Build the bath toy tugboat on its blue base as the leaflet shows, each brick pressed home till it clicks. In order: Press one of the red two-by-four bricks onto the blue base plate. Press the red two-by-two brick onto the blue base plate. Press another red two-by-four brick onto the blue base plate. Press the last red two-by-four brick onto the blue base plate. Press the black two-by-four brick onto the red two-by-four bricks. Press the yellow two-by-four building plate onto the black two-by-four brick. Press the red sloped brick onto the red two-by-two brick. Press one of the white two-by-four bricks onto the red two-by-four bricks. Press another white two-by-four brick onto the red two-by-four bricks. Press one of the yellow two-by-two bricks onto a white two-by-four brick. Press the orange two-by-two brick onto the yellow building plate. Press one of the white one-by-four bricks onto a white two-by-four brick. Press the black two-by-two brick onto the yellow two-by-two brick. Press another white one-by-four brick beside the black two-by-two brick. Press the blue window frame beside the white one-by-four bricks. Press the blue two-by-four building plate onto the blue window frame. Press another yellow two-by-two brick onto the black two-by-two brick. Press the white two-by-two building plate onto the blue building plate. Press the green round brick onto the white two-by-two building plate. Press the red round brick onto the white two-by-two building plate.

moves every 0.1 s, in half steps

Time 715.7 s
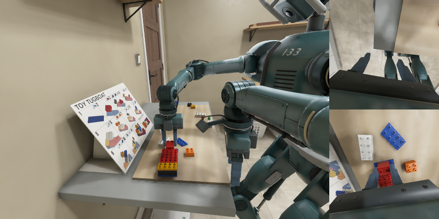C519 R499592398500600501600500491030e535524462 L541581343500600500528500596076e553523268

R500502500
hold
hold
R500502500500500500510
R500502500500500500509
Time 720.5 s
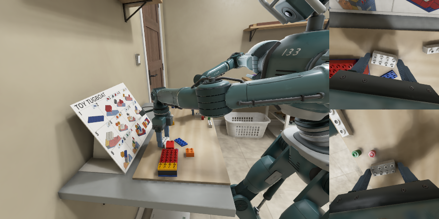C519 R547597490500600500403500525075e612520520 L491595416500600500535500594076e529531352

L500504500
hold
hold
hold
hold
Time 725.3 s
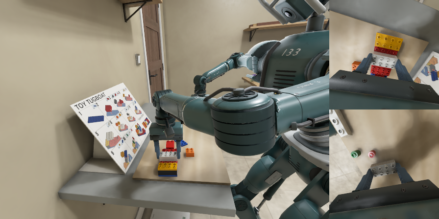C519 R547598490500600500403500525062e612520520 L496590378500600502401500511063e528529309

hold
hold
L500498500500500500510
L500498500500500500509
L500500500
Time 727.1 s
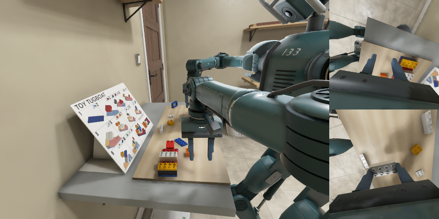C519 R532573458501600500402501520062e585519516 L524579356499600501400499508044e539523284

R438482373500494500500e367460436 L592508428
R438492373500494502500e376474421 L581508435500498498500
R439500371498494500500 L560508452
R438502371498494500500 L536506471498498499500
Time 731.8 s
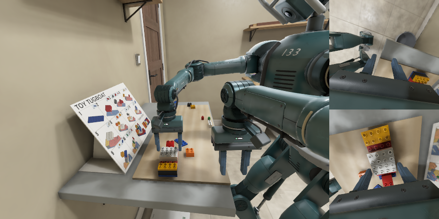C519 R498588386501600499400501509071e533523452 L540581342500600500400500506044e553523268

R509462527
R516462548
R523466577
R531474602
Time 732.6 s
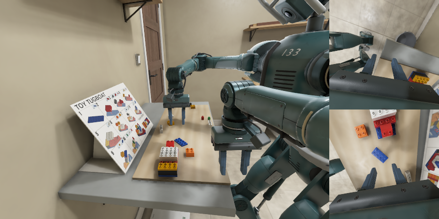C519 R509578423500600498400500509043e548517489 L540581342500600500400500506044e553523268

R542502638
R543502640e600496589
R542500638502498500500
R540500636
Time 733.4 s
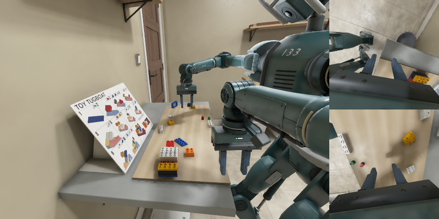C519 R527580483500600499400500507043e593519519 L541581342500600500400500506044e553523268

R540524636
R540528636
R539530633502498500500
R540530628
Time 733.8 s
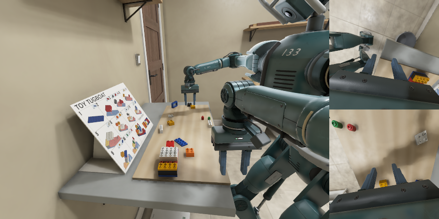C519 R535586512500600499400500507043e609520520 L541581342500600500400500506044e553523268

R533528611
R526524588502500501500
R516518558
R511510534
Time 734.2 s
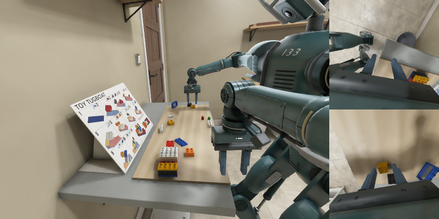C519 R541591532500600500400500506043e614520520 L541581342500600500400500506044e553523268

R506504515
hold
hold
hold
hold
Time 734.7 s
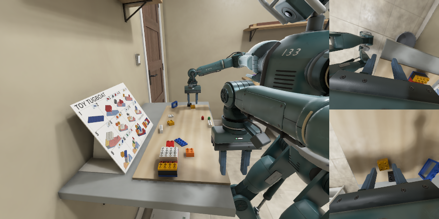C519 R542591534500600500400500506043e615520520 L541581342500600500400500506044e553523268

R500510498
R500520498
R500524498
R502524500
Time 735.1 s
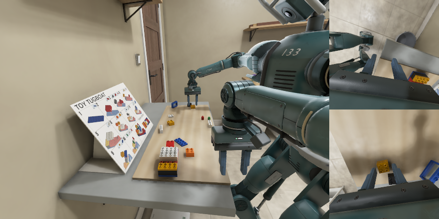C519 R542595533500600500400500506043e614520520 L540581342500600500400500506044e553523268

R502520500
R500512500500500500476
hold
hold
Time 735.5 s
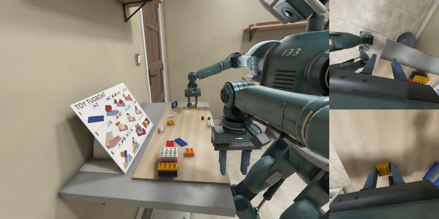C519 R542598533500600500400500506032e613520520 L540581342500600500400500506044e553523268

hold
hold
hold
R499494496
R498484490
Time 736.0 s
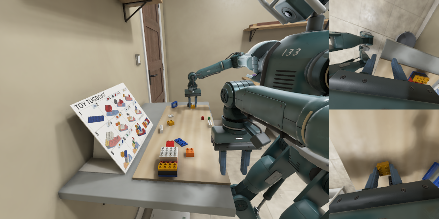C519 R542597533500600500400500506030e613520520 L540581342500600500400500506044e553523268

R491468473
R486456452
R477450423
R471448398
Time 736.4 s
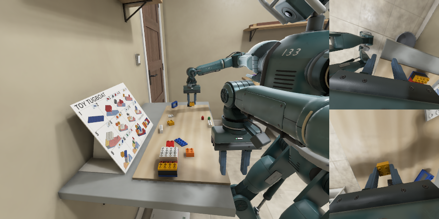C519 R538587520500600500400500506030e613519520 L541581342500600499400500506044e553523268

R464450379
R461452367
R460464364
R460476362498502499500
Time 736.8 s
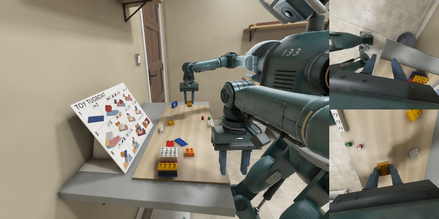C519 R530578491500600501400500506030e602520520 L541581342500600499400500506044e553523268

R460488362e401498483
R460498364e395496474
R458500364e390500461
R458500364e387502450
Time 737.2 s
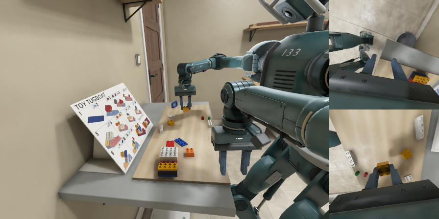C519 R521577462501600500400501507030e580520514 L541581342500600499400500506044e553523268

R460500362e388500439
R460500364500502502500
R460500362
R460502362
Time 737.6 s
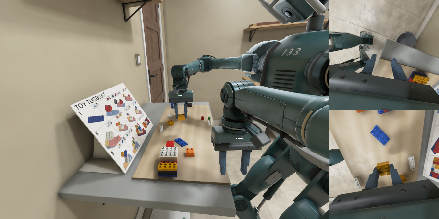C519 R513577432500600501400500508030e555520498 L540581342500600499400500506044e553523268

R460506362498500500500
R458508364
R458512364
R458514364
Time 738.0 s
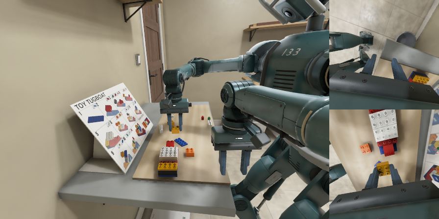C519 R504579402501600500400501508030e538522473 L540581342500600499400500506044e553523269

R461516374499502502500
R467516389
R473514414
R479514439
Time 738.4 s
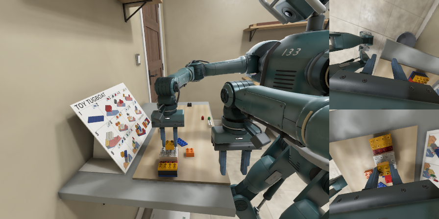C519 R498582380500600500400500509030e533524448 L540581342500600499400500506044e553523268

R488512468500500500500
R495506487
hold
R498500500
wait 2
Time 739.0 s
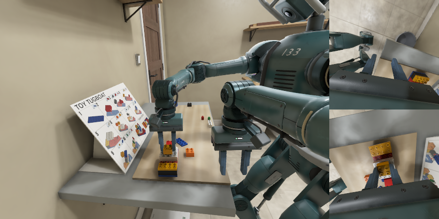C519 R497584377500600500400500509030e532525443 L541581342500600500400500506044e553523268

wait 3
R500506502
R500510502
R500510502
R500508500
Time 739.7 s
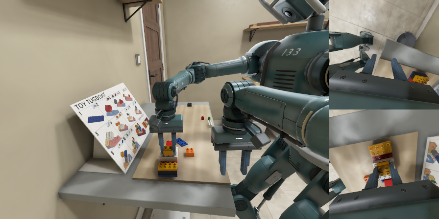C519 R497585377500600500400500509030e533526443 L540581342500600500400500506044e553523268

R500510500
R500512502
R502518501
R502522501
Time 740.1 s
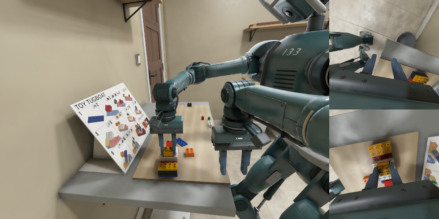C519 R497587377500600500400500509030e533526443 L541581342500600500400500506044e553523268

hold
hold
R500508502
R500500500
R500498500
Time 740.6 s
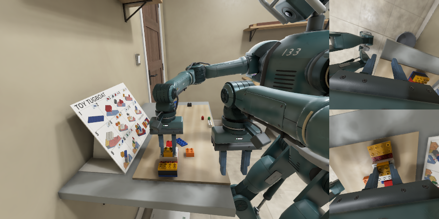C519 R497587377500600500400500509030e533526443 L541581342500600500400500506044e553523268

R500498500500500500500
hold
hold
R500498500500500500510
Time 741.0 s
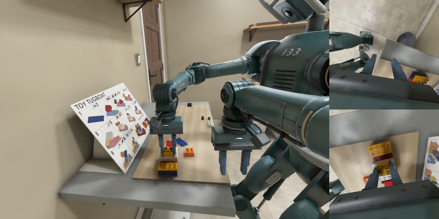C519 R497587377500600500400500509030e533526443 L540581342500600500400500506044e553523268

R500498500500500500509
hold
hold
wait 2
R500490500
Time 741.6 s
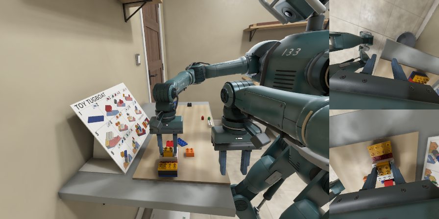C519 R497586377500600500400500509039e533526443 L540581342500600500400500506044e553523268

R500478502
R506464509500496500500
R515454521500488500536
R531454542500476500500
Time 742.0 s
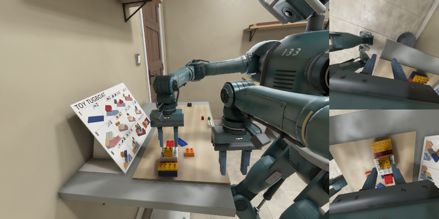C519 R498579379500600500400500505043e532522447 L540581342500600500400500506044e553523268

R544460561500466500500
R559474582500454500500
R571492598501446498500e528490613 L499500504
R580500608501440498500 L492500518
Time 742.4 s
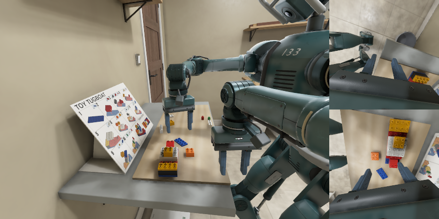C519 R510573396499600500404499473075e536519467 L540581343500600500400500506044e553523269

R581502612502438500500 L481500540
R581504612502438500500 L465502575
R581508612501438498500 L451506605
R583522613501436498500 L442516623
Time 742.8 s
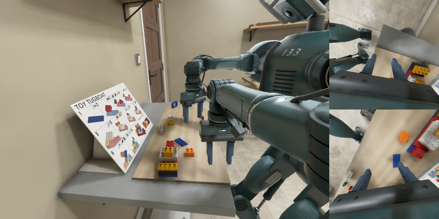C519 R528574420499600500426499433075e550519492 L533581357500600499400500506044e540524283

R583536613501438498500 L441524630500498502500
R581546610501438498500 L443532627e446516624
R575552605501442498500 L446536616e463516616
R565554589501450498500 L459530586e479514583
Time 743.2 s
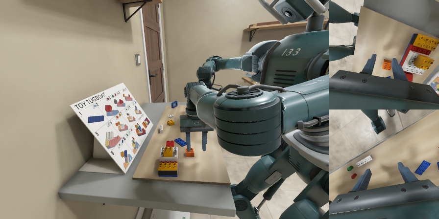C519 R545583444500600500463500407075e575523512 L521587384500600499400500505044e527528310

R554550571500460500500 L475522556
R537536549500472500500 L486512526
R522524530502482500500
R509512512
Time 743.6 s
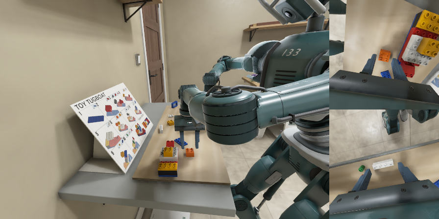C519 R553591455500600500485500401075e593524518 L518590392500600499400500505044e526530318

hold
hold
hold
R498500500
hold
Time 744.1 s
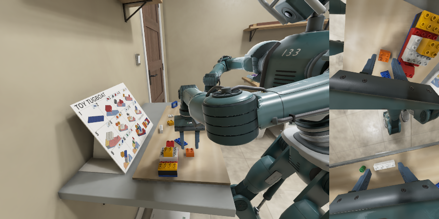C519 R554592456500600500485500401075e593524518 L518590392500600500400500505044e526530317

hold
hold
R500508500 L500508498
R500518498 L500518498500502500500
R500524498 L500524498
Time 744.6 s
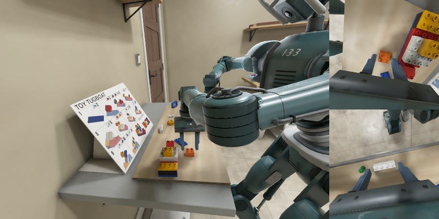C519 R553593455500600500485500401075e592524518 L518592392500600500400500506044e526530317

R500524500 L500524500
R500518500 L500518500
R500512500500500500476 L500512500500500500476
hold
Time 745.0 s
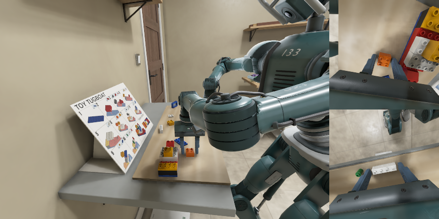C519 R553597455500600500485500401075e592526518 L518596392500600500400500506044e527532317

hold
hold
hold
hold
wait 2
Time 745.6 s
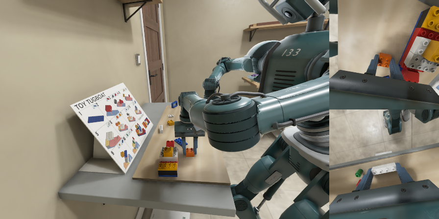C519 R553598455500600500485500401062e592526518 L518596392500600500400500506031e527533317

L500482500
L498460499
L486434487
L472418470500502500500
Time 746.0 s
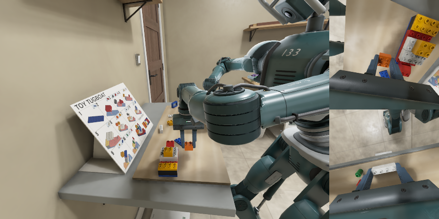C519 R553598455500600500485500401062e592526518 L516586390499600500400499506031e526529316

L451414444
L436426425500504498500
L429458419500504498500
L431494420500504500500
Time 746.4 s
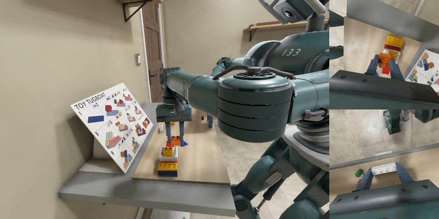C519 R553598455500600500485500401062e592526518 L502573374500600500400500509031e528521305

L447530437500504500500
L463554458
L481556480
L494544493
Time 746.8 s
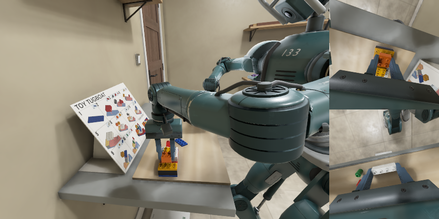C519 R553598455500600500485500401062e592526518 L495583366500600500401500511031e530525300

L500524500
hold
hold
L502500500
hold
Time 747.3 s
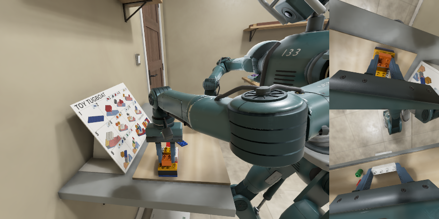C519 R553598455500600500485500401062e592526518 L495585366500600500401500511031e531526300

L500500500
hold
hold
L500506500
L500510500500498502500
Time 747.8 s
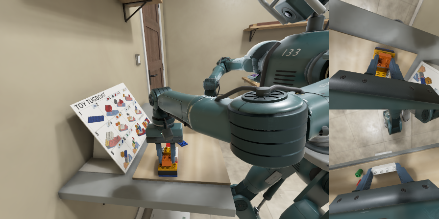C519 R553598455500600500485500401062e592526518 L495586366500600500401500510031e531527300

L500510500
L500508500
L500512500
L502514500500500498500
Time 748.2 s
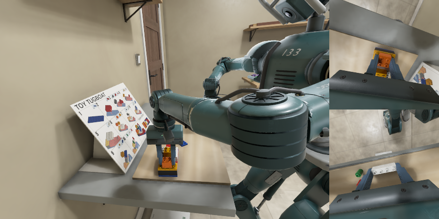C519 R554597455500600500485500401062e592526518 L495587366499600500400499510031e531527299

L503520497
L503522497
L503520497
L503518497
L502510500
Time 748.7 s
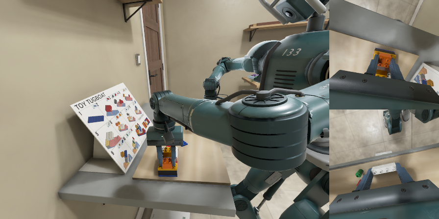C519 R554598455500600500485500401062e592526518 L495588366499600501400499510031e531528299

L500502500500500500500
L500500500
hold
hold
L500500500500500500510
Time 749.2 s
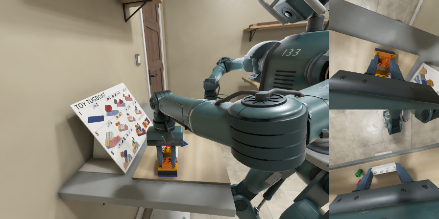C519 R553598455500600500485500401062e592526518 L495588366499600501400499510031e531528299

L500500500500500500509
hold
hold
hold
hold
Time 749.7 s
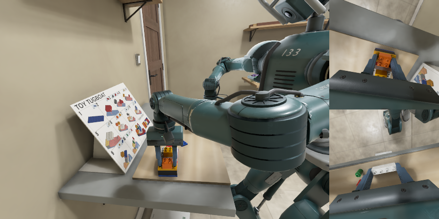C519 R553598455500600500485500401062e592526518 L495588366499600500400499510040e531528299

R494488491500504500500 L498484500
R485472479500512500500 L502470500500502500500
R467452459500524500500e440492482 L511458487500508500500
R452440440500536500500e412484470 L527458469500516500536
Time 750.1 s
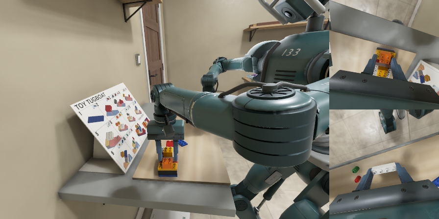C519 R548590449500600500473500404062e585525516 L497581365499600501401499514040e531525298

R434438417500550500500 L552470442500530500500
R423446404498560500500 L573486418500544498500
R416462393498564500500 L584498405500550498500
R416482391500566500500 L589502402500552498500
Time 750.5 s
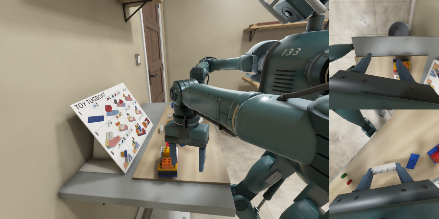C519 R532580428501600500434501425062e559523502 L513579347499600500410499544074e542523280

R413494389500566500500 L589506402500554498500
R413500389499566502500 L582508408500550498500
R413502389499568502500e432500389 L563508431500538498500
R414506393499566502500 L541506457498524499500
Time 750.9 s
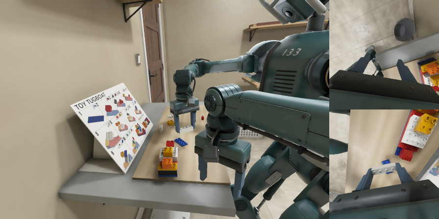C519 R513580404501600500406501466062e541524478 L528580330499600501429499571076e561522263

R418510403499560502500 L518504481
R427514413499554502500 L505502495500502498500
R442514432500544502500 L501502498500500498500
R459514452500532502500
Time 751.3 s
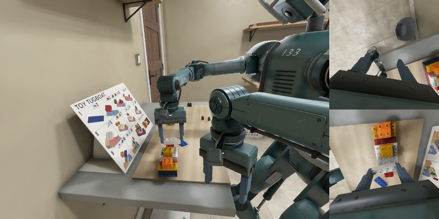C519 R500582386501600500400501502062e533525455 L530581328500600500431500572076e564522261

R475514475499518502500 L500500500
R487510491
R493506498500502502500
R498502500
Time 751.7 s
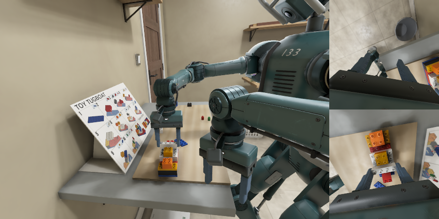C519 R497584384500600500400500508062e533526450 L530580328500600500431500572076e564522261

R500500502500500500500
R500500502
hold
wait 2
R501506496498502499500
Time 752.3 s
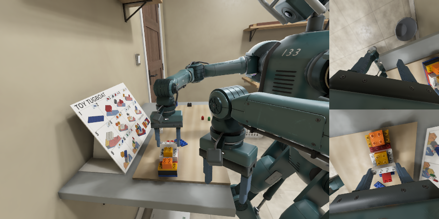C519 R497584384500600500400500508062e533526450 L530580328500600500431500572076e564522261

R500510492
R499510494
R500508498
R502510501500500498500
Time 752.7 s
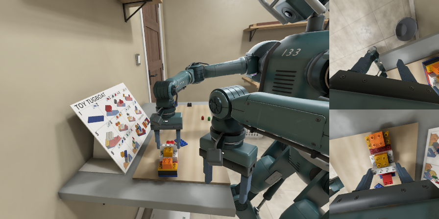C519 R497586383501600499400501509062e533527450 L530580328500600500431500572076e564522261

R502516501
R503520503
R503522503
R503520503
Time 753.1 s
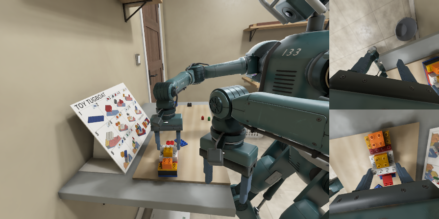C519 R497587383501600498400501509062e533527450 L530580328500600500431500572076e564522261

R503518503
R502510501
R500502502
R500500500
R500500500500500500500
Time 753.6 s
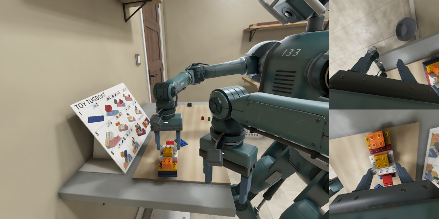C519 R497587383501600499400501509062e533527450 L530581328500600500431500572076e564523261

hold
hold
R500500500500500500510
R500500500500500500509
